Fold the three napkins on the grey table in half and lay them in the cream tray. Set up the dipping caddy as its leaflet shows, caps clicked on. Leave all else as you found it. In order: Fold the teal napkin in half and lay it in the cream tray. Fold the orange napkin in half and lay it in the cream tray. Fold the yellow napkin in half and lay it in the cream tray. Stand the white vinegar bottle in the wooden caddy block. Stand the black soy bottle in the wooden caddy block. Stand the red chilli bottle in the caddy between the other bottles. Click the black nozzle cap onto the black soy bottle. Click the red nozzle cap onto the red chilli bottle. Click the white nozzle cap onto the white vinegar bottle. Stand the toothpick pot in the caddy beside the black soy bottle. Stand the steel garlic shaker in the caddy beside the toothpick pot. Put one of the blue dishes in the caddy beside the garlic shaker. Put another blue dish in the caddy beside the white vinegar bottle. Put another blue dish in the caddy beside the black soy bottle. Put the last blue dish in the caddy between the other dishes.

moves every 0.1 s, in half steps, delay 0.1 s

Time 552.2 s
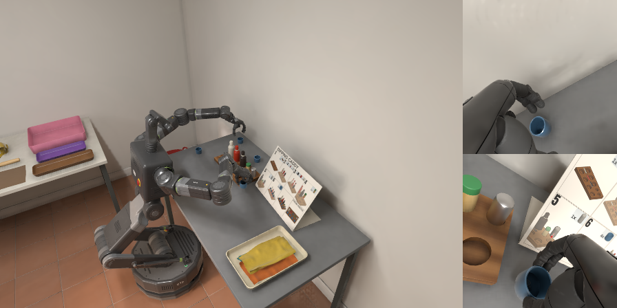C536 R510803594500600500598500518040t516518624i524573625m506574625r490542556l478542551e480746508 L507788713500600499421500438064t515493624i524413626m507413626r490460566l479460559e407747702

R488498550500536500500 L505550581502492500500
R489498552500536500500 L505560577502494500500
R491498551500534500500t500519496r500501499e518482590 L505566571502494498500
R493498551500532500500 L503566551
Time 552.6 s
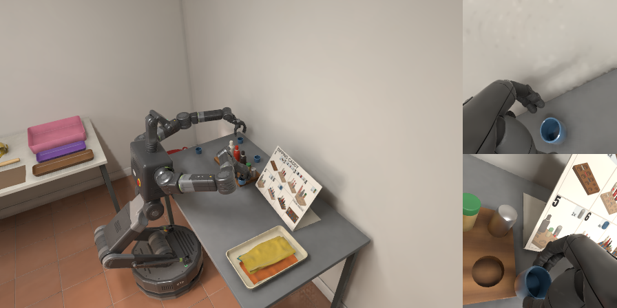C536 R508804604499600500600501491040t516518624i524573625m506574625r490542556l478542551e487742528 L508801730500600500425500434065t515494624i524413626m507413626r490460566l479460559e411755700

R494498546500530498500 L503558530i500498500e520530481
R495498544500528498500 L499548513i500500499
R495502542500524500500 L498538502t500499500
R497510533500518500500 L496532499t500495500i500501500m499502500
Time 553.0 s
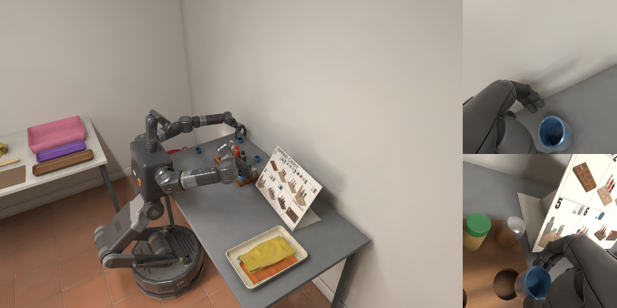C536 R508804613500600500596500473040t515519624i524573625m506574625r490543556l478542551e488740543 L509811734500600500425500434065t515494624i524413625m507413626r490460566l479460559e413760698

R498514527500514500500 L498522498t500499500m499500500
R500512516 L498514498
R498508511500506500500 L497508497t500502500m500499500
hold
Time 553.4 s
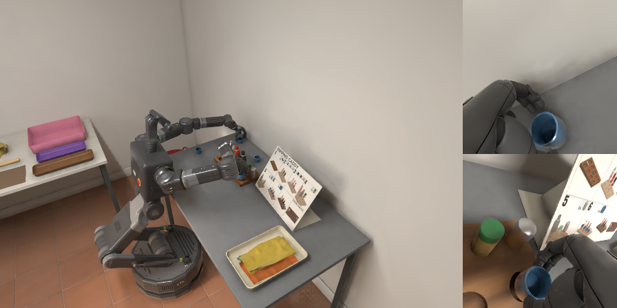C536 R508807618500600500594500466040t515519624i524573625m506574625r490543556l478542551e489742549 L509815734501600500425500433063t515492624i524413626m506414626r490460566l479460559e413762698

hold
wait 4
R500498498 L497496497
L497496495
hold
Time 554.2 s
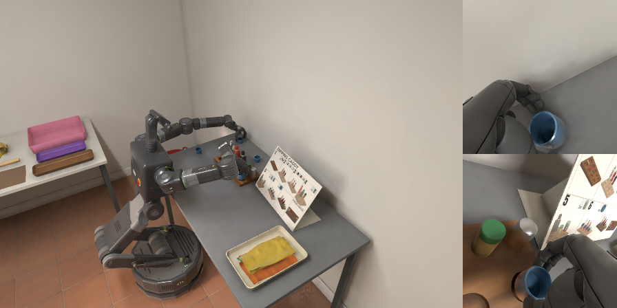C536 R508807618500600500594500465040t515519624i524573625m506574625r490543556l478542551e489742549 L509815734501600500425500433064t515493624i524413626m506413626r490460566l479460559e413762698

hold
L498498498
hold
R500498498
R500500500
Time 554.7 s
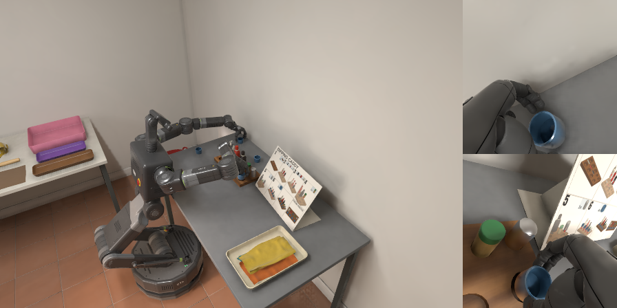C536 R508807618500600500594500465040t515519624i524573625m506574625r490543556l478542551e489742549 L509815733501600500425500433064t515493624i524413626m506413626r490460566l479460559e413762698

R500502500
R500502500
R500504500
R500504500
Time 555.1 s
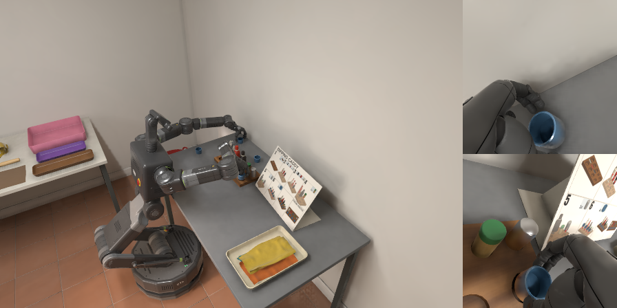C536 R508808618500600500594500465040t515519624i524573625m506574625r490543556l478542551e489742549 L509815733501600500425500433064t515493624i524413626m506413626r490460566l479460559e413762698

R498506498
R498506498
R498508498
R500508498
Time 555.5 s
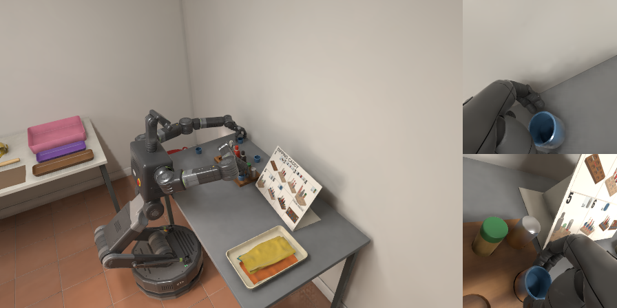C536 R509810618500600499594500465040t515519624i524573625m506574625r490543556l478542551e489744549 L509815733501600500425500433064t515493624i524413626m506413626r490460566l479460559e413762698

R498510500
R498510500
R498508500
R500504498
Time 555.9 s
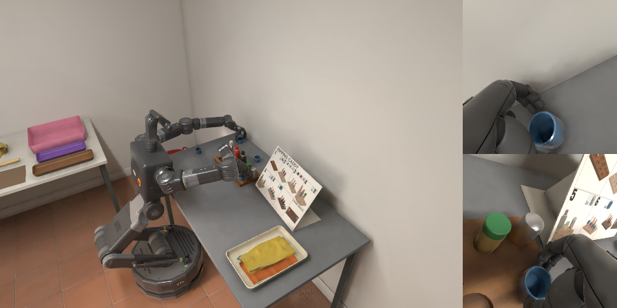C536 R509812618500600500594500465040t515519624i524573625m506574625r490543556l478542551e489745550 L509815733501600500425500433064t515493624i524413626m506413626r490460566l479460559e413762698

hold
hold
hold
Rt500514498i500493499m500492498
Rt500505500i500498500m500497500
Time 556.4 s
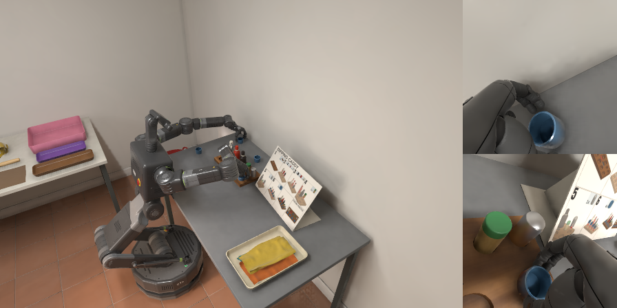C536 R509812618500600500594500465040t515518624i524573625m506574625r490543556l478542551e489745550 L509815733501600500425500433064t515493624i524413626m506413626r490460566l479460559e413762698

Rt500499500i500501500m500501500
Rt500499500i500502500
Rt500499500i500502500m500502500
Rt500498500i500502500m500502500
Rt500495500i500506500m500506500r500499501l500499501
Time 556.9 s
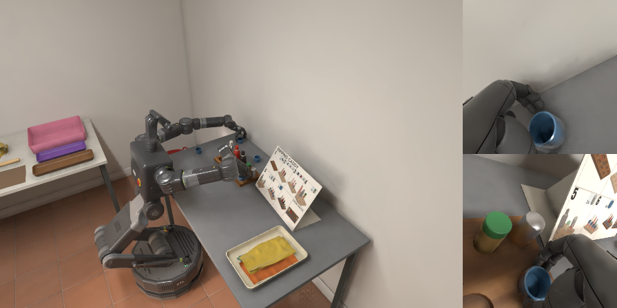C536 R509812618500600500594500465045t515516625i524576625m506577626r490543556l478542551e489745550 L509815733501600500425500433064t515493624i524413626m506413626r490460566l479460559e413762698

Rt500493500i500508500m500508500r500499502
Rt500495500r500499505l501498505
Rr500499504l500499504
Rr500499507l501499506
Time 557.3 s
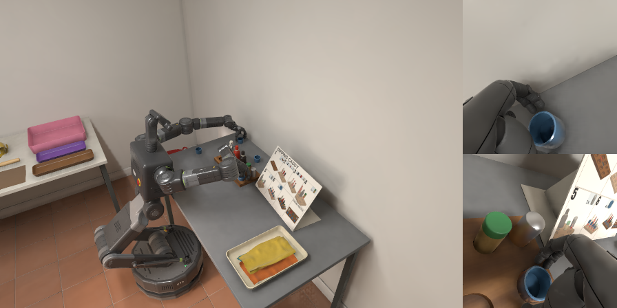C536 R509812618500600500594500465059t515510625i524583625m506584626r490541559l478540554e489745550 L509815733501600500425500433064t515493624i524413626m506413626r490460566l479460559e413762698

Ri500501500
Rr500499504l501499503
Rr500500502
Rl500500501
hold
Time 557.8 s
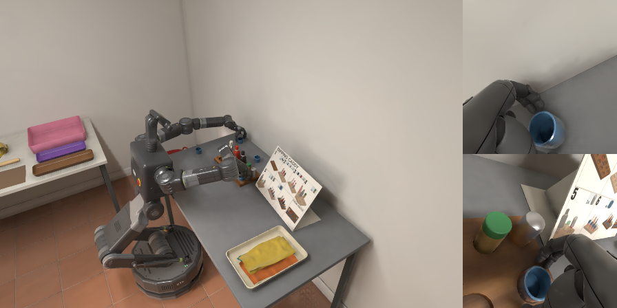C536 R509812618500600500594500465060t515509625i524584625m506585626r490540566l479539559e489745550 L509815733501600500425500433064t515493624i524413626m506413626r490460566l479460559e413762698

hold
R498494498 Lt500495500i500505500m500506500
R498490498 Lt500489500i500510500m500511500
R498480498 L496496501t500488500i500511500m500512500
R498472500t500499500i500501500 Lt500489500i500512500m500512500
R498462500 L498496498t500496500i500506500m500506500
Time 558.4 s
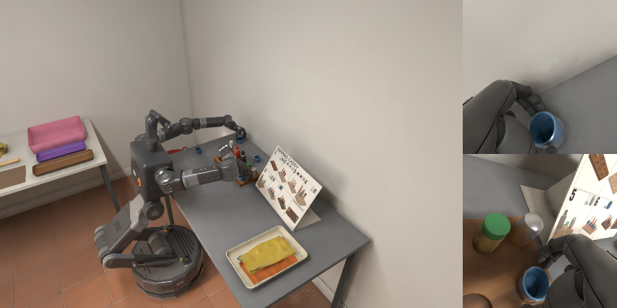C536 R509811618500600500594500465060t515509625i524584625m506585626r490540566l479539559e489744549 L509815733501600500425500433046t515484625i524422626m506423626r490460566l479460559e413762698

R500456500500498500500i500501500m500501500 Lt500499500i500501500m500502499
R502446502500492500500t500499500e494472491 Lt501490498i499503499m500504498r500499498l500500499
R507442505500484500500t500499500i500501500e493470487 Lt502482496i499506498m500507497r500500497l500500497
R513442512500474500500e493474487 Lt502481496i499508498m500509497
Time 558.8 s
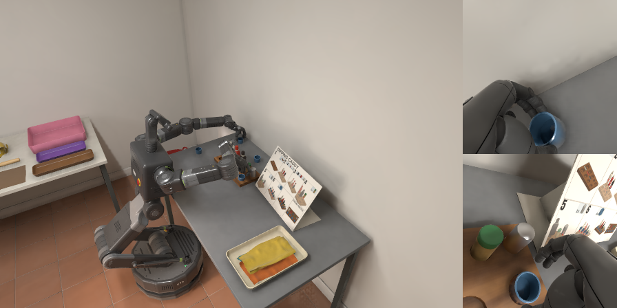C536 R509803618500600500594500467061t515508625i524585625m506585626r490540566l479539559e488741548 L509815733501600500425500433043t515483625i524426626m506426626r490460566l479460559e413763698

R520446518500466500500t500499500i500501500m500501500e495480485 Lt501481496i499511498m500511497r500500497
R526460523500462500500 Lr500500497l501499498
R528474525502464500500t500499500i500501500 Ll501499498
R533486530502466500500 Lt501481496r500500497l500499498
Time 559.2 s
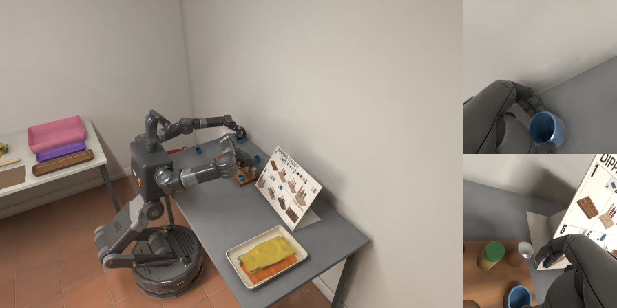C536 R513793621500600499599500487063t515508625i524586625m506586626r490540566l479539559e487736545 L509815733501600500425501433040t515482624i524426625m506426625r490460562l479460556e413762698

R538490535502466500500t500499500m500501500
R542492540500466500500 Li499510498r500499497l500500498
R544490543500466498500
R545492547502468498500 L496492499l500499498
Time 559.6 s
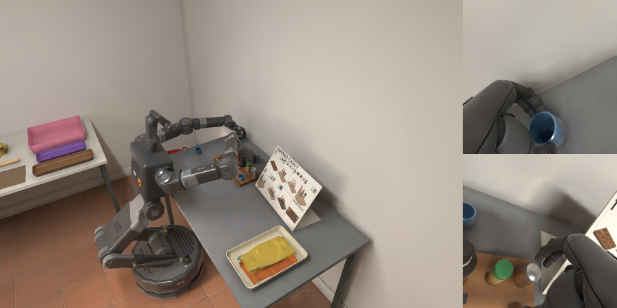C536 R521791629499600499599501513065t515507625i524587625m506587626r490541566l479539559e488738547 L509815733501600500425500433040t515482624i524427625m506426625r491459558l479459553e413763698

R543494548502468500500e501508533 L496486499r499499498l500499498
R541496548502468500500 L496474499
R540496551502466500500 L493466495
R537502555502466498500 L485462489500498500500r500498499
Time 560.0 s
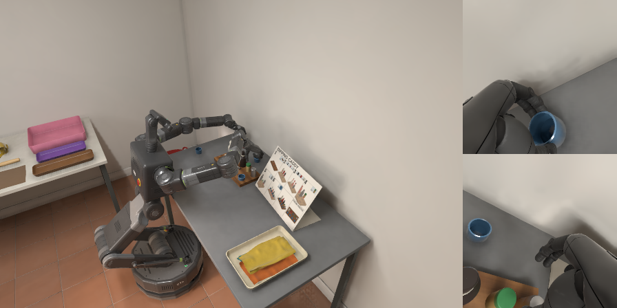C536 R529790637499600499595501532065t515507625i524587625m506587626r490541566l479539559e488740551 L509813734501600500425501433040t515482624i524427625m506426625r490459556l478458551e413761698

R536506560502464498500 L473462481498494500500
R531512567500464500500 L452464470498486500500e452468541
R527516568500466500500 L429468456498478502500e437462549
R520522571502468500500 L414476445500474502500
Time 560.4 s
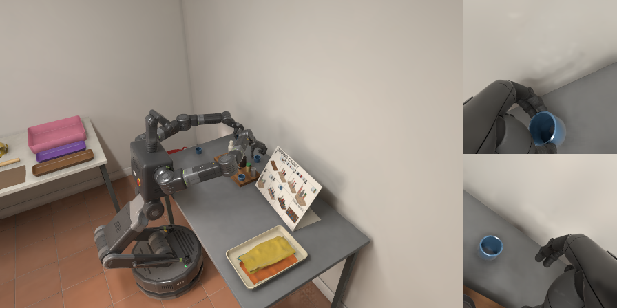C536 R537792648500600499585501553065t515507625i524587625m506587626r490541566l479539559e488744561 L505806731501600500428500430040t515482624i524427625m506426625r490457556l478458551e407757704

R514526571502468500500 L411482440500470500500
R504532567502472500500 L414490435498470500500
R493538561502476498500 L417496430498470502500
R483550555502482498500 L420498425498472502500e474484512
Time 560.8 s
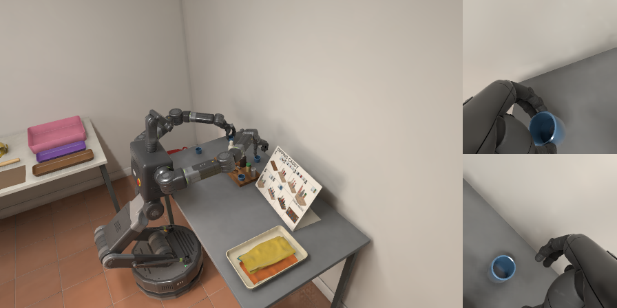C536 R540798663499600499570501571065t515507625i524587625m506587626r490541566l479539559e483753579 L487803719501600500445501417040t515482624i524427625m506426625r490457555l478458551e392751714

R480560547502488498500 L423498421498472502500
R484560530502494500500 L431498419498470502500
R490552512 L441500417498470502500
R498536500500500500500 L459500417498472502500
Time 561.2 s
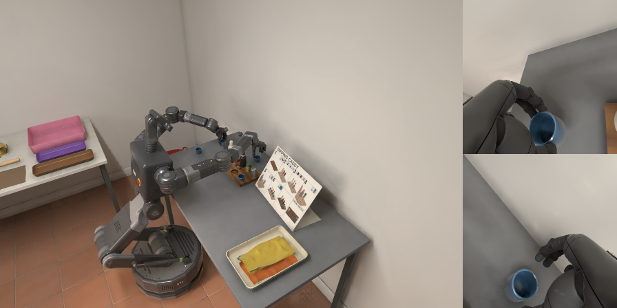C536 R538808672500600500565500576065t515507625i524587625m506587626r490541566l479539559e480759586 L474803706501600500459501409040t515482624i524427625m506426625r490457555l478458551e389749715

R497528497 L476500419498474502500e542494476
R497516497 L498500415498474502500e563492462
R497512497 L516500404498474502500e580478444
L526504406498478502500e581466433
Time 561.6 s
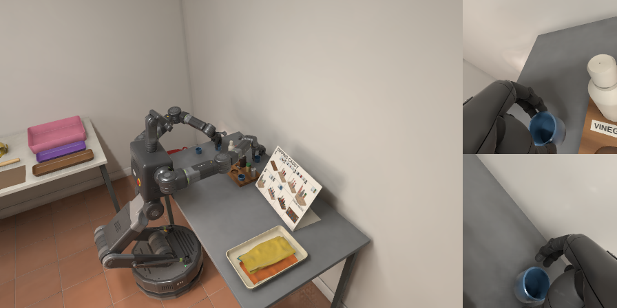C536 R538815672500600499565501576065t515507625i524587625m506587626r490541566l479539559e480763587 L468803689501600500479500402040t515482624i524427625m506426625r490457555l478458551e400747708

L531504415500482502500e573462431
L526508439500488502500
L520512463500492500500
L513514483
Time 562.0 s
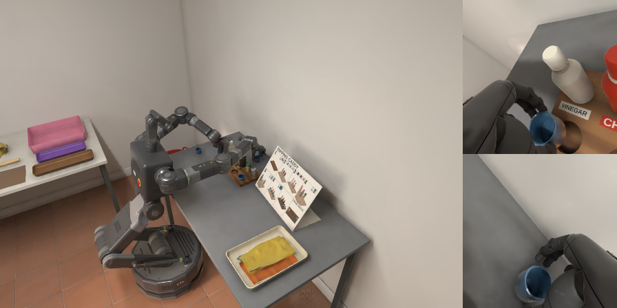C536 R538815672500600500565500576065t515507625i524587625m506587626r490541566l479539559e480763587 L473804675500600501489501401040t515482624i524427625m506426625r490457555l478458551e410742699

L507510492
hold
hold
hold
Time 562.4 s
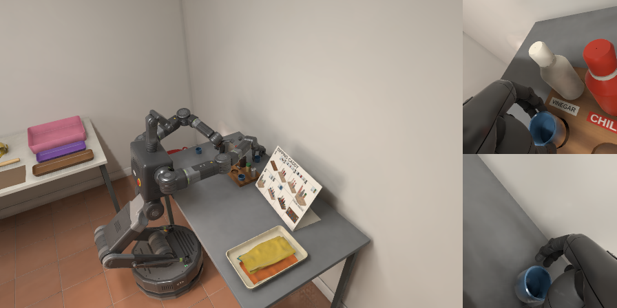C536 R538815672500600500565500576065t515507625i524587625m506587626r490541566l479539559e480763587 L475807673500600500491500400040t515482624i524427625m506426625r490457555l478458551e412744696

hold
L500498500
hold
R495498497 L500498500
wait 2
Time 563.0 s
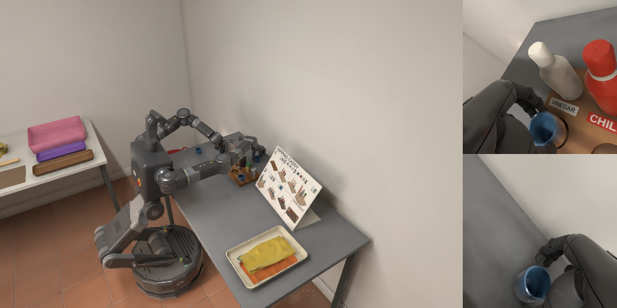C536 R538815672500600500565500576065t515507625i524587625m506587626r490541566l479539559e480763587 L475807673500600500491500400040t515482624i524427625m506426625r490457555l478458551e412744696

hold
L498500500
hold
L498504500
L498504500
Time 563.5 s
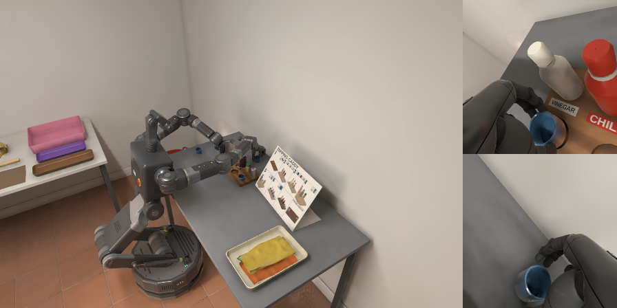C536 R538815672500600500565500576065t515507625i524587625m506587626r490541566l479539559e480763587 L475807673500600500491500400040t515482624i524427625m506426625r490457555l478458551e412744697

L498506500
L498506500
L498506498
L498506498
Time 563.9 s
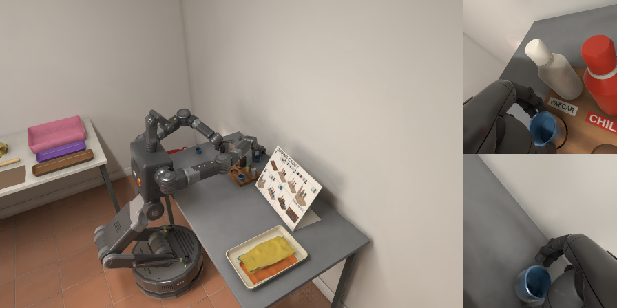C536 R538815672500600500565500576065t515507625i524587625m506587626r490541566l479539559e480763587 L475809673500600500491500400040t515482624i524427625m506426625r490457555l478458551e412745697

L500508498
L500510498
L498510498
L498508498
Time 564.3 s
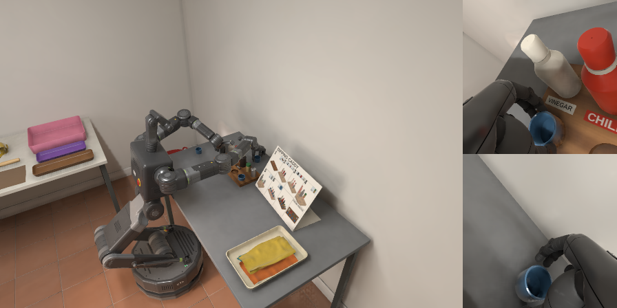C536 R537815672500600500565500576065t515507625i524587625m506587626r490541566l479539559e480763587 L476811673500600500491500400040t515482624i524427625m506426625r490457555l478458551e413746697

L498506500
L500504500
hold
L498500498
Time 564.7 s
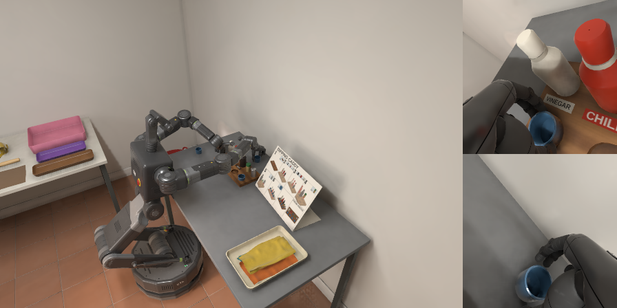C536 R537815672500600500565500576065t515507625i524587625m506587626r490541566l479539559e480763587 L475812673500600500491500400040t515482624i524427625m506426625r490457555l478458551e413747697

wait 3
Lt501490499i499505499m500505499
Lt500499500i500500501m500501500
Lt500501500i500499500m500499500
Lt500501500i500498500m500498500
Lt500501500i500498500m500498500
Lt500502500i500497500m500497500
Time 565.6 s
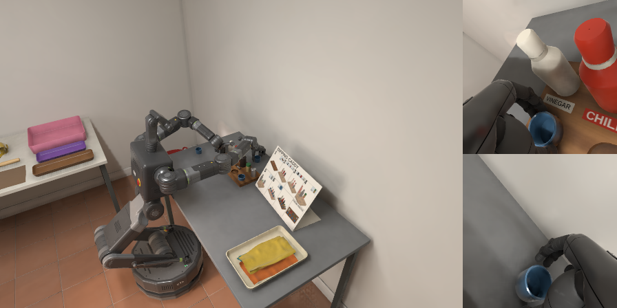C536 R537815672500600500565501576065t515507625i524587625m506587626r490541566l479539559e480763587 L475813673500600500491500400044t515484624i524425625m506425625r490457555l478458551e413748697

Lt500508500i500491500m500492500r500502504l500501503
Lt500507500m500492500
Lt500504500r500502507l501502506
Li499498500
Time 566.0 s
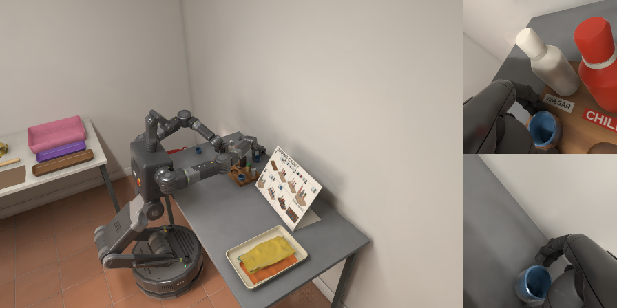C536 R537815672500600500565500576065t515507625i524587625m506587626r490541566l479539559e480763587 L475813673500600500491500400058t515490625i524417626m506418626r490459558l478459553e413748697

Lr500500503l500500503
Lr500500502l500500502
Lr500500502l500500502
Lr500500502
Lr500500502
Rt500502500i500497500m500497500 L500496498
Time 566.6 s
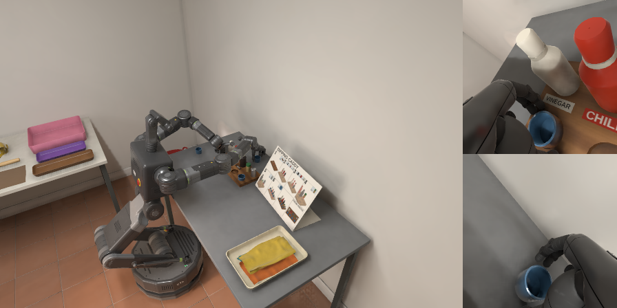C536 R538815672500600500565500576065t515507625i524587625m506587626r490541566l479539559e480763587 L475813673500600500491500400060t515491624i523415626m506416625r490459565l479460559e413748697

R498496498t500508500i500492500m500492500 L500488498
Rt500511500i500488500m500488500 L498478498t500501500m500499500
Rt500511500i500488500m500488500 L498464498
R497496497t500510500i500493500 L492454502t500502500i500498500m500498500e492470500
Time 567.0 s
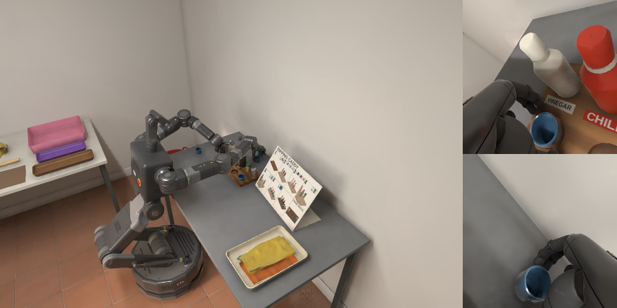C536 R538815672500600499565501576044t515516625i524575625m506576626r490541566l479539559e480763587 L475809673500600500491500400061t515491624i523415626m506415625r490459566l479460559e412746697

Rt500500499i500495500m500500499 L472452510500504500500e474448510
Rt501505499i499497499m500496498 L448456524500508500500t500502500i500498500m500498500e453446527
Rt501512498i499494499m500493498r500500497l500500497 L422470538500510500500e431464548
Rt502519496i499493498m500491497l501500497 L410480548500512500500e415480560
